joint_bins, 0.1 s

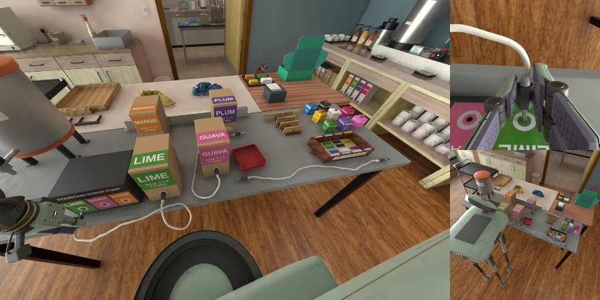R joints -111 80 74 115 -88 -98 3, 515 363 852, 18 -2 -98, 8 100 0, 17. Torso joints 617. Base. Camera 231 -25 1345, 64 -22 -74, -32 -95 0

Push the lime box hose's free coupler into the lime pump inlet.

130 129 128 127 129 128 127 25 128 128 128 128
